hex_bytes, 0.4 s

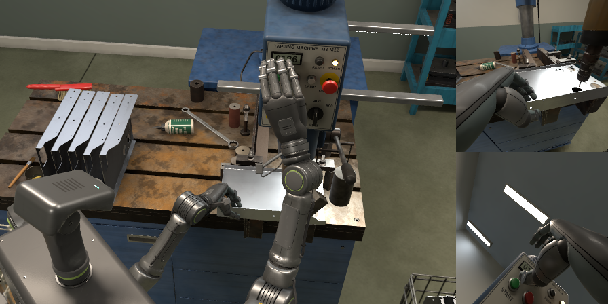R 114 690 1048, -6 -24 97, -34 -91 -25, 70, tips 18 12 148, 25 99 149, 5 100 149, -15 100 145, -33 103 130. L 44 1258 1144, 55 83 11, -2 14 -99, 24, tips 18 -34 148, 25 -76 149, 5 -76 149, -15 -78 145, -33 -79 130. Camera 1400, 1 66 75, 100 -1 0

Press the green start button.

7FC7A392080080080063F8008008008008008008008008008008008008008008007E28107F177C81E8C7CA2800800800800800800800800800800800800800800800
